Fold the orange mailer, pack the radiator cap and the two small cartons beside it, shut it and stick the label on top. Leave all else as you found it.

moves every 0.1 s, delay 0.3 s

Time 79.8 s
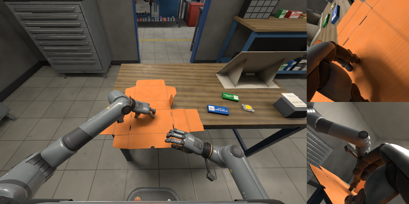C549 R520636306426558535448418524040t517519624i526575625m506575624r485575621e580612199 L487644351502597526400504493088t515506624i529398625m506405625r487459563e405606273 E500549

R495509522 Lt502496501m500498500
R498504513 Lt502496501i500502500m500498500r500499501
Rt499500500 Lt502497501r500500502
Lr500501503
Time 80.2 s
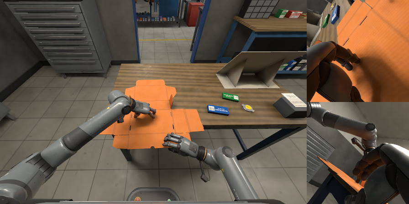C549 R517647307425557534448418524040t517519624i526575625m506575624r485575621e578616205 L487644350502597526400504493091t515508623i529399625m506402625r487459559e405606273 E500549

Rt498501500 Li500501501m500499500r500501503
R500498503500500500500 L499515499t502498501
R500493504t498501500 L499516499r500500502
R499487504 L499517499
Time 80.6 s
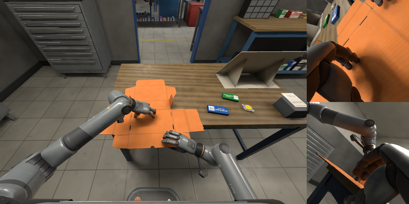C549 R517648310426557534448418524041t518518624i526575625m506575624r485575621e578617207 L487644351502597526400504493092t515508623i529399624m506401625r487459561e405606273 E500549

R499479504500499500500t498502499 Lt502495501i500502500m500501500
R500474506500498500500 Lt502491502i500504500m500503500r500500499
R500473510 Lt502488503i500505501m500504501r500500497
R500475515500498499500t498503500 Lt502491502i500504501m500502500
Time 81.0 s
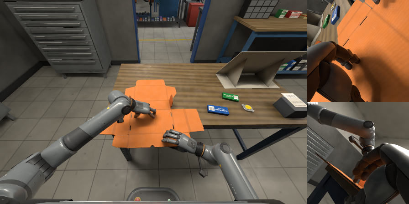C549 R517646310426557534448418524041t518517624i526575625m506575624r485575621e578616207 L487644351502597526400504493092t515508623i528400625m506400625r487459563e405606273 E500549

R499478520499497499500 Lt502493502i500503501m500499500r500500497
R499482523 Lt502495502r500499498
R500486526500498500500t499506500 Lt502496501i500503501m500498500r500499499
R499492529500498498500t498508499 Lt502497501i500502500r500500501
